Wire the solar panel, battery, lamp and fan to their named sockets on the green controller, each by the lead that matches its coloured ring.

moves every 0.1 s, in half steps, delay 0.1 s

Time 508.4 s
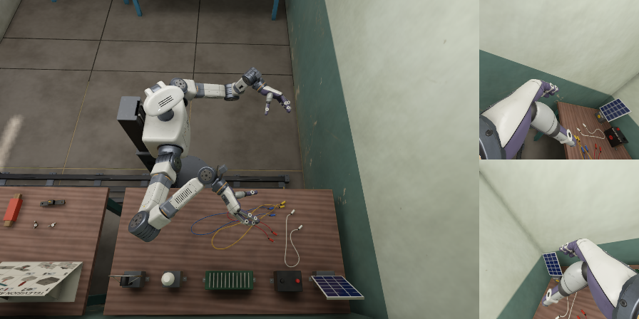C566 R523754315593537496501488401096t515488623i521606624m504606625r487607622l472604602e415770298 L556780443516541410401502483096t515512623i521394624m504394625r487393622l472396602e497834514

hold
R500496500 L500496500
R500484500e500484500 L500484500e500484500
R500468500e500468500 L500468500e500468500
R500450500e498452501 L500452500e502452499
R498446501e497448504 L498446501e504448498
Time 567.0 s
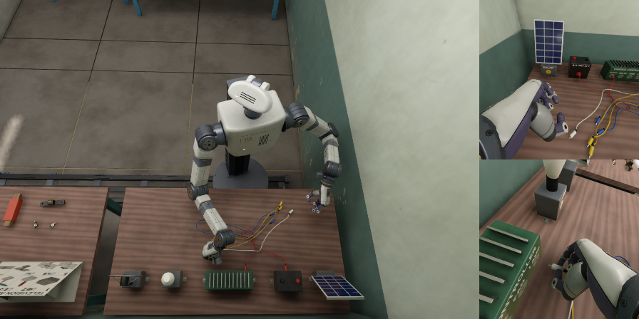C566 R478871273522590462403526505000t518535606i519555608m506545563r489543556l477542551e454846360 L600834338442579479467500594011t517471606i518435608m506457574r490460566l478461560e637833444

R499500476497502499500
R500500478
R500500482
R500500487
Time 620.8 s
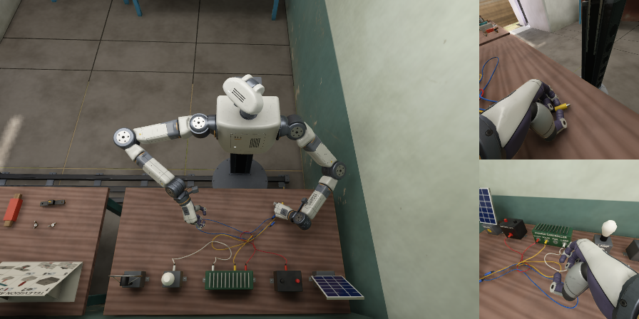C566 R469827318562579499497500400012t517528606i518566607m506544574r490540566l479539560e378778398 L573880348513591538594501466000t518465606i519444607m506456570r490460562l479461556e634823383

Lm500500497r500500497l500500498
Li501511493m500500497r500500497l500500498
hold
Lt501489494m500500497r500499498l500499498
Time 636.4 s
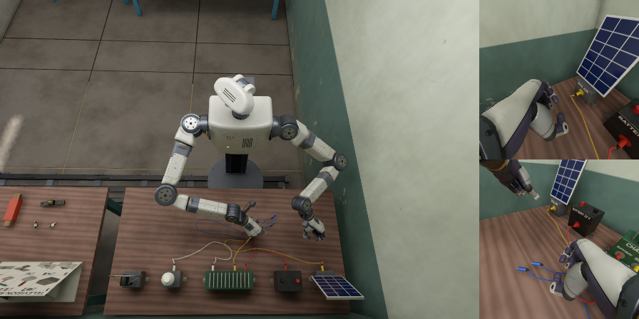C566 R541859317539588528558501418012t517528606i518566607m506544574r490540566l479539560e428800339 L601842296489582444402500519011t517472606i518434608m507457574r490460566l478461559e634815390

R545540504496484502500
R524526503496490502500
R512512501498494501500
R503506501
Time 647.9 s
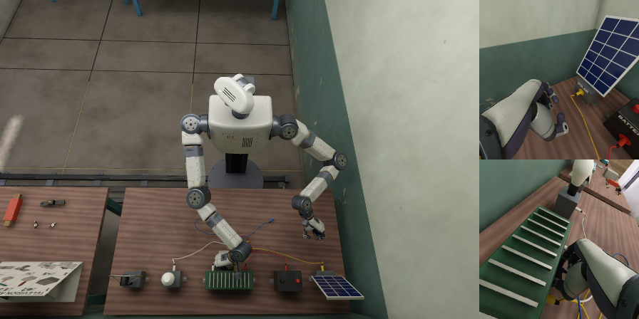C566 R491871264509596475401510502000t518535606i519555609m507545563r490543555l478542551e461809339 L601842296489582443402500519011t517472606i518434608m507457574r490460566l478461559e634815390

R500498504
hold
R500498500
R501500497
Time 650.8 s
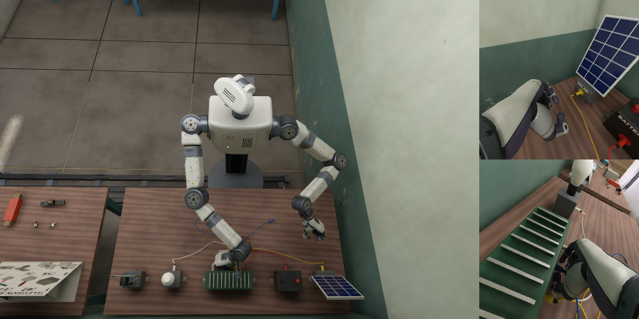C566 R492870265510596475401510501011t518528607i517566608m507543574r490540566l478539559e459808338 L601842296489582444402500519011t517472606i518434608m507457574r490460566l478461559e634815390

R506472538496468502500
R513472543496460502500
R517474543496460500500
R522476543497460499500
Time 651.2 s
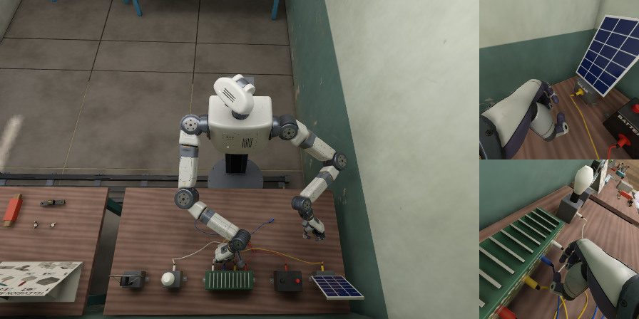C566 R494864273514596475403509480011t518528607i517566608m507543574r490540566l479539559e447810339 L601842296489582444402500519011t517472606i518434608m507457574r490460566l478461559e634815391

R525480544497458499500e453494504
R528482542496458500500e461490502
R532484540496460500500
R533486539496460500500
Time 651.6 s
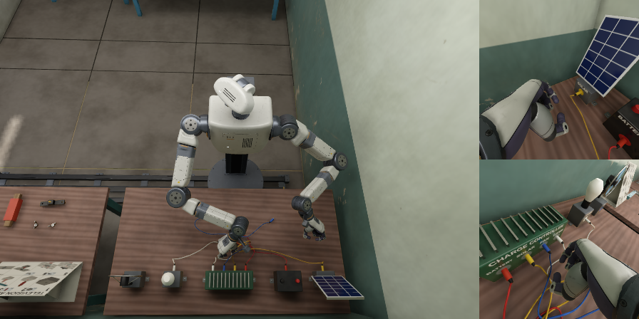C566 R499860281521595477412508453011t518528607i517566608m507543574r490540566l479539559e437810340 L601842296489582444402500519011t517472606i518434608m507457574r490460566l478461559e634815391

R535488538497458499500
R534492536497458499500
R537492537497460499500
R539494536495460498500e482492500
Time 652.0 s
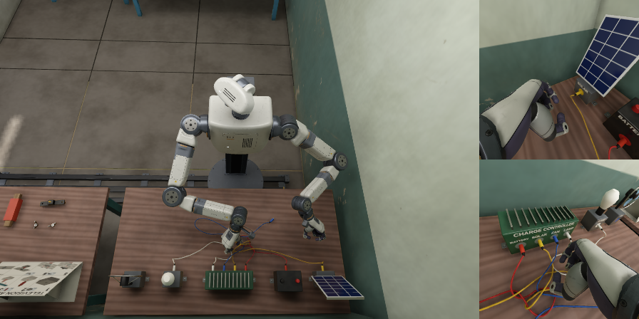C566 R506858289527594482429507430011t518528607i517566608m507543574r490540566l479539559e433809341 L601842296489582444402500519011t517472606i518434608m507457574r490460566l478461559e634815391

R541494535496458497500
R540496534496458497500
R540498534496458497500
R541500533496460497500
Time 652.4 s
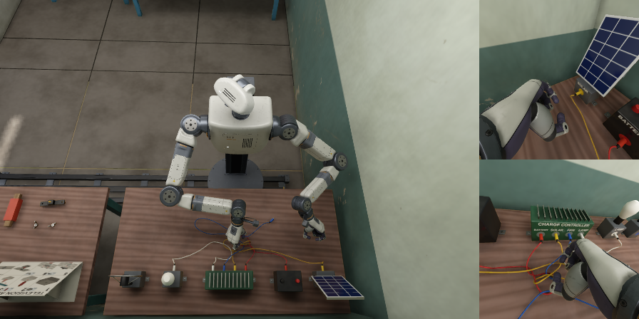C566 R514857296533594487452505413011t518528607i517566608m507543574r490540566l479539559e430808341 L601842296489582444402500519011t517472606i518434608m507457574r490460566l478461559e634816390

R542502535498460496500e493492499
R541502533498460496500
R543502532498458496500
R542504530498458496500
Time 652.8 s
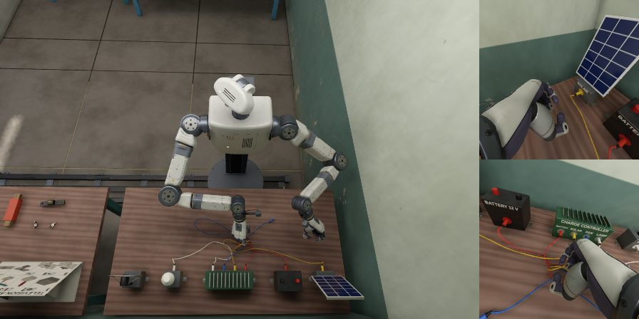C566 R523857303537593495478504403011t518528607i517566608m507543574r490540566l479539559e428807341 L601842296489582444402500519011t517472606i518434608m507457574r490460566l478461559e634815390

R543504532497458495500
R542506530497460495500
R543510532498458496500e504494495
R544512529500458496500e508490494
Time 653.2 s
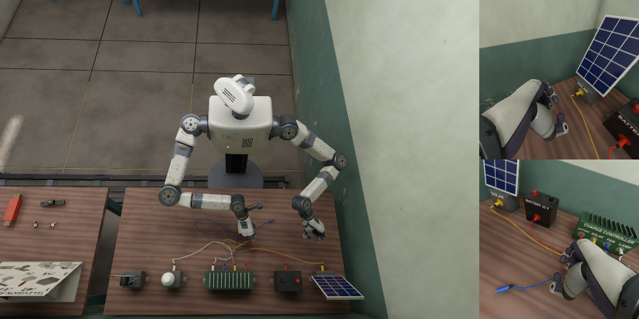C566 R532858310539592505506502400011t518528607i517566608m507543574r490540566l479539559e428807341 L601842296489582444402500519011t517472606i518434608m507457574r490460566l478461559e634815390

R544510529500460496500e510490493
R544514529500460496500e514494493
R543516527500458496500e518492491
R542520526500458496500e522492491
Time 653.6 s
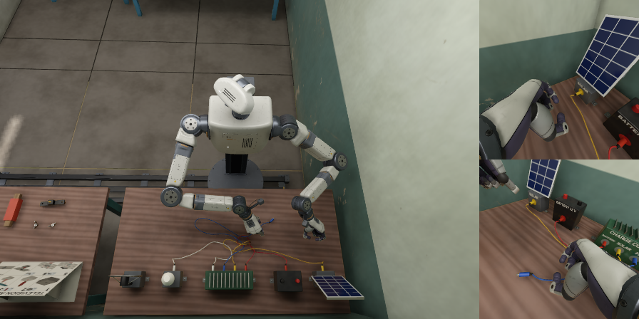C566 R541861316539591516534502406011t518528607i517566608m507543574r490540566l479539559e430805340 L601842296489582444402500519011t517472606i518434608m507457574r490460566l478461559e634816390

R541522524499460494500e526486489
R537528524500462496500e529484487
R531528518500464496500
R522522511501474497500
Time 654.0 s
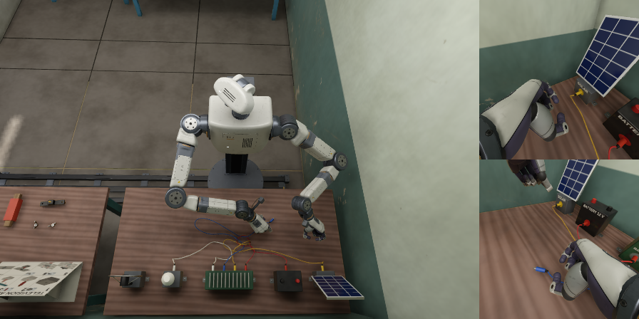C566 R548866322536590526559500419011t518528607i517566608m507543574r490540566l479539559e435803337 L601842296489582444402500519011t517472606i518434608m507457574r490460566l478461559e634815390

R512514505501486497500
R505506502502494499500
hold
hold
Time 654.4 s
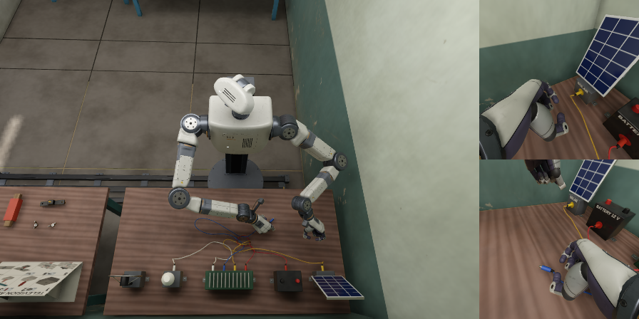C566 R551868323534589530567500425011t518528607i517566608m507543574r490540566l479539559e439801336 L601842296489582444402500519011t517472606i518434608m507457574r490460566l478461559e634816390

hold
R513514507
R525528514500502500500
R531538518500504500500
R526536511
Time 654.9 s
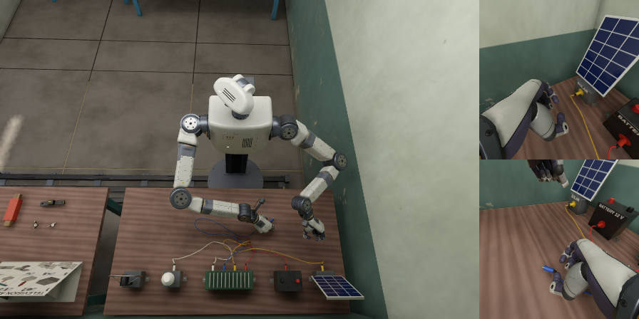C566 R553871324534589530566500425011t518528607i517566608m507543574r490540566l479539559e441803336 L601842296489582444402500519011t517472606i518434608m507457574r490460566l478461559e634816390

R516534510
R510530506
R505524504
R501520502
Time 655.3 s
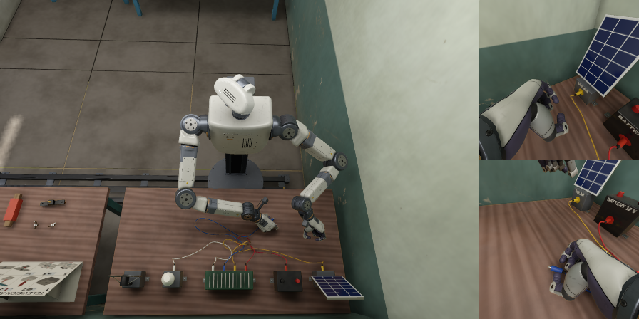C566 R557877326535589530565500424011t518528607i517566608m507543574r490540566l479539559e445810339 L601842296489582444402500519011t517472606i518434608m507457574r490460566l478461559e634816390

R500512500
hold
hold
Rt499500500
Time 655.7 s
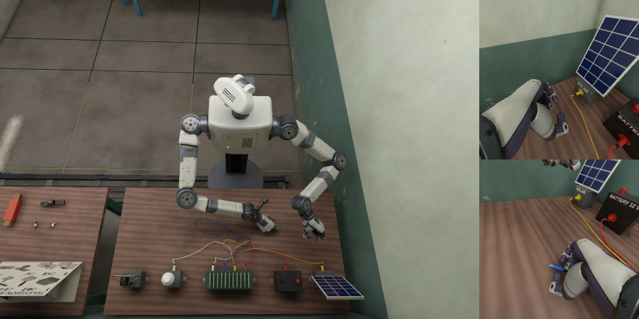C566 R557880326535589530565500424011t518528606i517566608m507543574r490540566l479539559e446811339 L601842296489582444402500519011t517472606i518434608m507457574r490460566l478461559e634815390

hold
Rt500505500i501495500
hold
Ri501495500
Ri500495500
Ri500495500
